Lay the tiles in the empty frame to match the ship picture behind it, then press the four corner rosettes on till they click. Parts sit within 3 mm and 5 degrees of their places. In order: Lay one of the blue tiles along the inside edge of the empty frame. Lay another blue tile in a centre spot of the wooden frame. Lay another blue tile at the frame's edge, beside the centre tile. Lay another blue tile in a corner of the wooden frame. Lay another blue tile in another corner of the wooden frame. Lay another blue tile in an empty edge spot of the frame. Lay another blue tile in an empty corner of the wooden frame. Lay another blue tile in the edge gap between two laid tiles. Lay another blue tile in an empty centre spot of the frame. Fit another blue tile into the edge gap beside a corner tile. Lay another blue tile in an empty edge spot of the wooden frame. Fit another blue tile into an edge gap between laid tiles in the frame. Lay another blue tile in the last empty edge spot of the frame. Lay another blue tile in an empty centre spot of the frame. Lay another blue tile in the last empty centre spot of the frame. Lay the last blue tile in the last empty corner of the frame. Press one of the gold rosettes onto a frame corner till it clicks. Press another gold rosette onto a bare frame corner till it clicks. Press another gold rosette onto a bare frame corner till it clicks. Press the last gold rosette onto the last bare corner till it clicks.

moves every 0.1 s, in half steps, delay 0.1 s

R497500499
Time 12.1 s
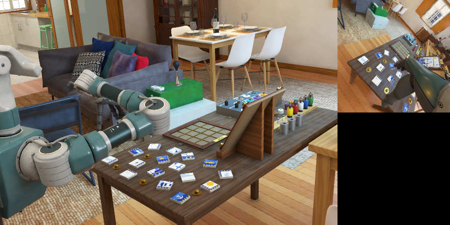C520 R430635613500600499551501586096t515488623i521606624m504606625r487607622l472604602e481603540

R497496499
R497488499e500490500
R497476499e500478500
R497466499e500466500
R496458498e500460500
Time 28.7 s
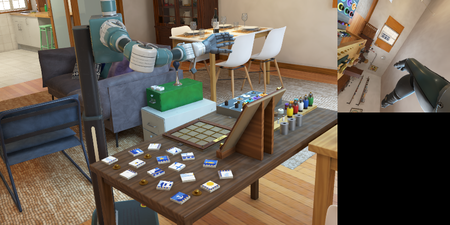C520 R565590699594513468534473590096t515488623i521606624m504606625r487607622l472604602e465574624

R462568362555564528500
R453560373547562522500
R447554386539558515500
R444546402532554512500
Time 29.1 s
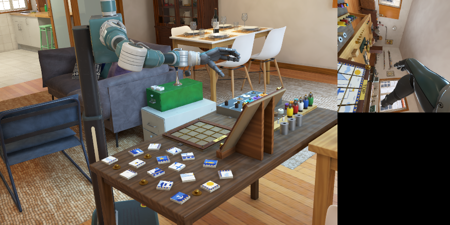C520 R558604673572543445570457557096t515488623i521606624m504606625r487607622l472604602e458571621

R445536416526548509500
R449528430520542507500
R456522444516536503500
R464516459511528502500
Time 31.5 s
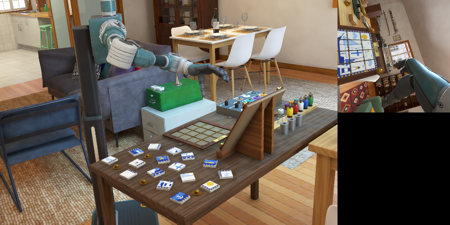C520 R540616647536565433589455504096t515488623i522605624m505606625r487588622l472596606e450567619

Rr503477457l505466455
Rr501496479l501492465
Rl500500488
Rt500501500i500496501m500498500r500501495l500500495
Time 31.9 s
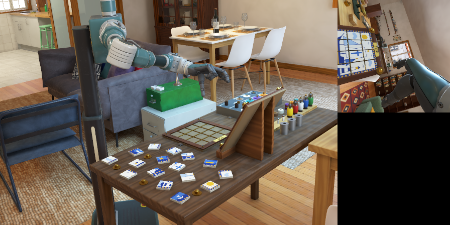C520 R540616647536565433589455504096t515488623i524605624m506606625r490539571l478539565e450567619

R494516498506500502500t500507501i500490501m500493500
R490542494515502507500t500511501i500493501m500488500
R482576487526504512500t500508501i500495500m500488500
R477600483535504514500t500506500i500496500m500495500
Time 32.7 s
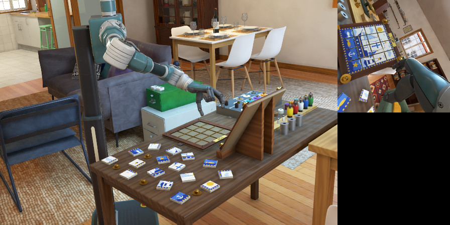C520 R535642643524586454594467489076t515502624i524593626m506592625r490540566l478539560e447567618

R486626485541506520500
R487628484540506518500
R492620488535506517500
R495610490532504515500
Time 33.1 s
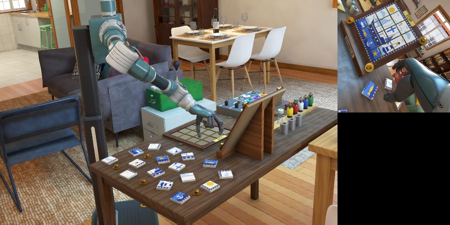C520 R532669641510597480596485477076t515501624i524593626m506592625r490540566l479539559e450572619

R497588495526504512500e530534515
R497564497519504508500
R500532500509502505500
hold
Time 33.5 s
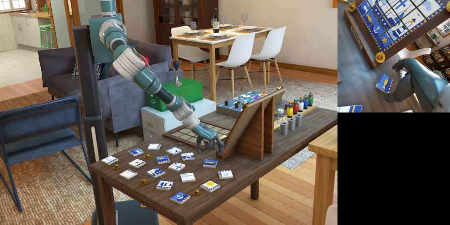C520 R531688640501600498596499473077t515501624i524593626m506593625r490540566l479539559e456579622

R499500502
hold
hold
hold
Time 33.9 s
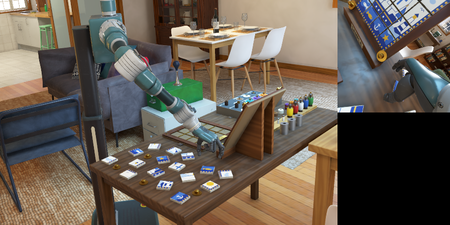C520 R531690640500600500596500473077t515501624i524593626m506593625r490540566l479539559e456580622

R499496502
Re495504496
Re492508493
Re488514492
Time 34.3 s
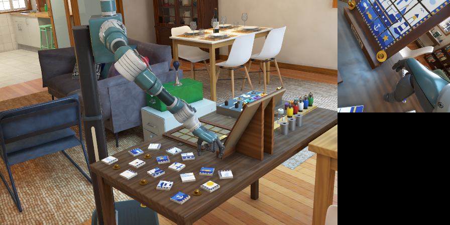C520 R531690640500600499596500473077t515501624i524593626m506593625r490540566l479539559e456581622

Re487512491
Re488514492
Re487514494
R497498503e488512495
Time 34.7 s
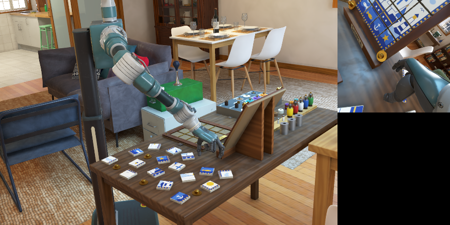C520 R531689640500600499596500473077t515501624i524593626m506593625r490540566l479539559e453583620

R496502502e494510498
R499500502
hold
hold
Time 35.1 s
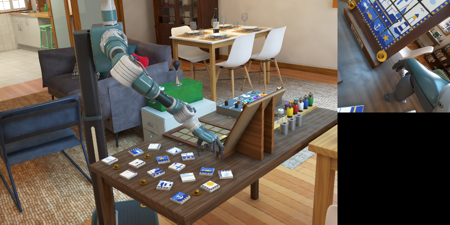C520 R531690640500600499596500473077t515501624i524593626m506593625r490540566l479539559e452584620

hold
R496474502
R497446500500498500500
R501408496500492500500
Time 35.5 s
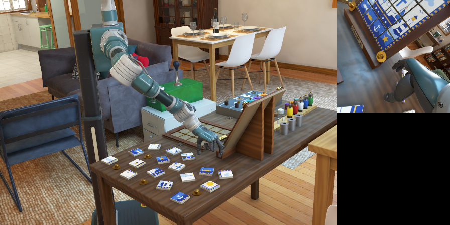C520 R531687640500600499596500473077t515501624i524593626m506593625r490540566l479539559e452584620

R504394493500486500500
R506408484500474500500
R507440480500464500500
R509460474500458500500
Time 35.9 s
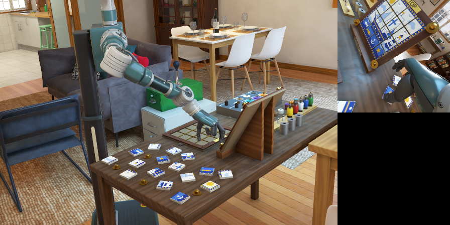C520 R532669637499600500599501485077t515501624i524593626m506593625r490540566l479539559e444574617

R509474474500458500500
R508486475500460500500
R508498478500462500500
R507500480500462500500
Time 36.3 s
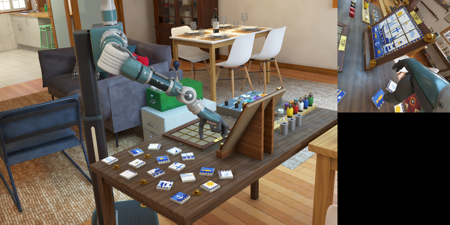C520 R534664632499600500599501513077t515501624i524593626m506593625r490540566l479539559e441572617

R505500478500458500500
R504498480500452500500
R503498481500450500500
R499498483500442500500
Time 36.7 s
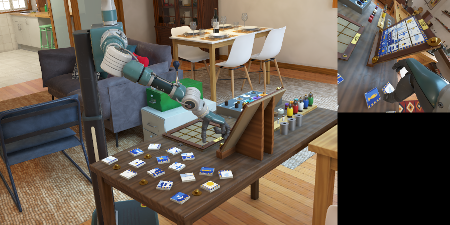C520 R536665627499600500591501542077t515501624i524593626m506593625r490540566l479539559e444574617

R492498482500432500500
R479500490500424500500
R466502500500424500500
R458530506500430500500
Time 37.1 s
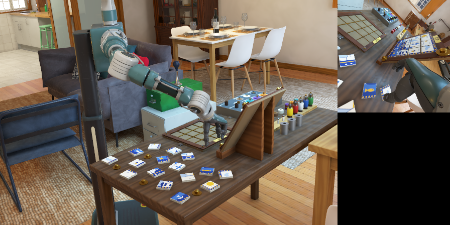C520 R534665624499600500562500578077t515501624i524593626m506593625r490540566l479539559e450579619

R458566509500440500500
R468598510500456500500e551554523
R482604506500474500500
R492588503
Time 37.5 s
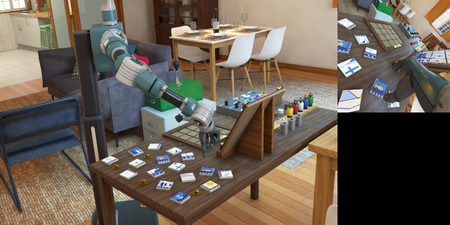C520 R527681625500600501528499596077t515501624i524593626m506593625r490540566l479539559e459589623

R492568503
R493538502
R496514502
hold
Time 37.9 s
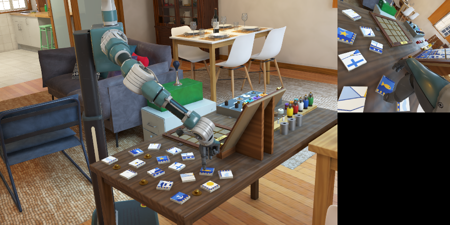C520 R526691625499600501527500596077t515501624i524593626m506593625r490540566l479539559e462595625

hold
hold
R498506493500498500500
R497516485
R496522483
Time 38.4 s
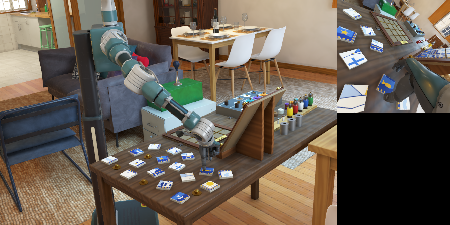C520 R526693623499600501527500596077t515501624i524593626m506593625r490540566l479539559e464597627

R496522489
R495520496
R496518502e508530515
R496514502e504528514
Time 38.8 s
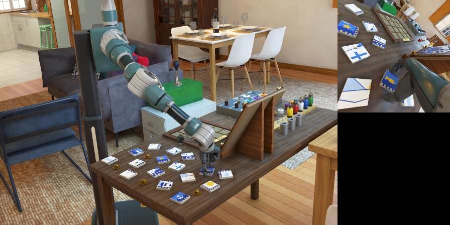C520 R526697621499600501527499596077t515501624i524593626m506593625r490540566l479539559e466600629

R495510503e504524511
R497504503
hold
hold
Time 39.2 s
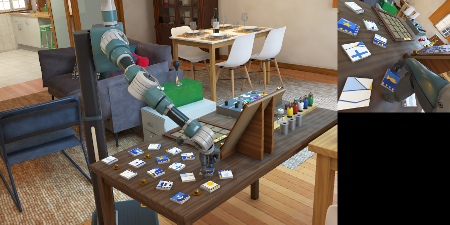C520 R526698622500600501527499596077t515501624i524593626m506592625r490540566l479539559e466604630

Rt500503500i500498500m500497500
Rt500509500i500492500m500491500
Rt500512500i500489500m500488500
Rt500512500i500489500m500488500
Rt500503500i500499500m500499500
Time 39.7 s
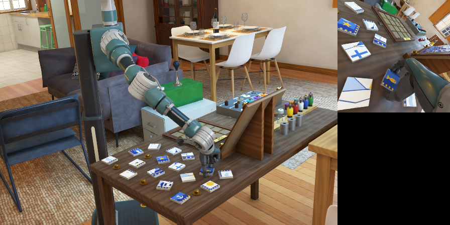C520 R526698622500600501527499596061t515508624i524585626m506584625r490540566l479539559e466604630

Rt500509500i500497500m500497500r500500499l500500499
Rt501514499i499494499m500495499r500500497l500500497
Rt501515498i499493499m500493499l501500497
Rt501515498i499493499m500493499r500500497
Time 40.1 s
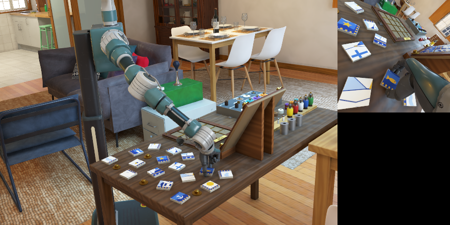C520 R526698621499600500527500596052t515514624i523581625m506580625r490540564l479539558e466604630

Rt501515498i500493500m500492499r500500497l501501497
hold
Rr500500497
Rr499500497l500500498
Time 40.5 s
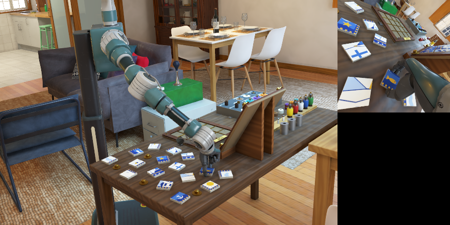C520 R526698621499600501527500596050t515514624i524580625m506579625r491540560l480540554e466604630

hold
hold
R496480505r500501498l500501499
R497458510
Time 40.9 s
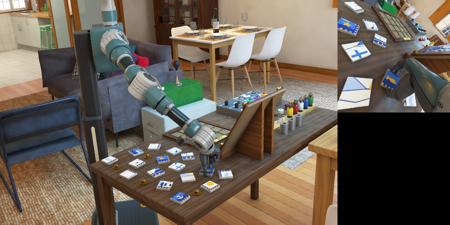C520 R526698622499600501527500596050t515514624i524580626m506579625r490540558l479540553e465603630

R496438539498502499500
R493436576498504499500r500501499l500501499
R489454611500506500500
R487478631500506500500
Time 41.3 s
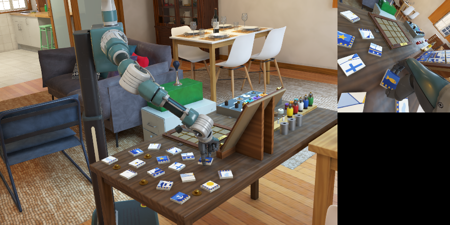C520 R525688631500600500528501596050t515514624i524580626m506579625r490541557l478541551e459594624

R487494641503508500500t500515498r500502499
R487498641501510498500
R485500640501518498500
R486498636500526500500e509496502
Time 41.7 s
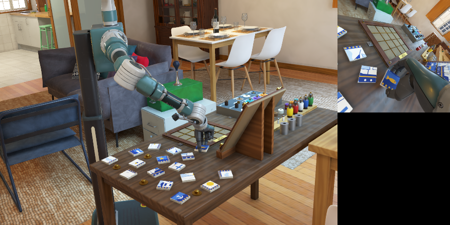C520 R523687658499600500534501594050t515514624i524580626m506580625r490543556l478542551e455589621

R490496610502530501500e513496503
R493496581503528500500e515498505
R492500564501528498500
R492498562500528500500
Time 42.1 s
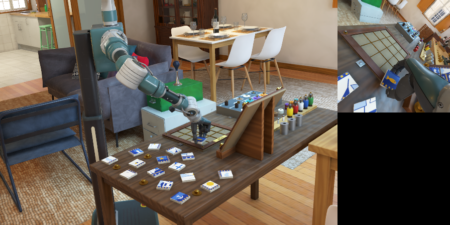C520 R521687679499600500554500584050t515514624i524580626m506580625r490543556l478542551e457588622

R492498559500528500500
R494498553500526500500
R492498549500528500500
R494498547500528500500e495534506
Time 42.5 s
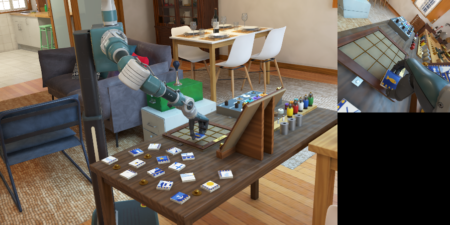C520 R520687690499600500568501573050t515514624i524580626m506580625r490543556l478542551e459590623

R494500547500530500500e492540506
R492500559500540500500e493560515
R493500576500558500500
R492500586501572498500
